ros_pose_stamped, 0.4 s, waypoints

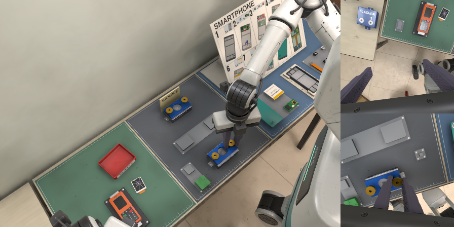R 355 -97 850, 0 0 -100, -76 -65 0, 24. L 420 391 1035, 0 0 -100, 0 -100 0, 128. Base. Camera 246 396 1743, 32 -47 -83, -87 -48 -6
right_pose: {position: {x: 0.3547, y: -0.0965, z: 0.8496}, orientation: {x: 0.907, y: -0.421, z: 0.000, w: 0.000}}
right_gripper: {position: 0.0235}
left_pose: {position: {x: 0.4204, y: 0.3906, z: 1.0354}, orientation: {x: -1.000, y: -0.001, z: -0.001, w: 0.000}}
left_gripper: {position: 0.1280}
base: {forward: 0.0000, left: 0.0000, turn_left: 0.000}

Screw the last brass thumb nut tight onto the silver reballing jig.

right_pose: {position: {x: 0.3546, y: -0.0966, z: 0.8487}, orientation: {x: 0.744, y: -0.668, z: 0.000, w: 0.000}}
right_gripper: {position: 0.0385}
left_pose: {position: {x: 0.4208, y: 0.3903, z: 1.0352}, orientation: {x: -1.000, y: -0.001, z: 0.000, w: 0.000}}
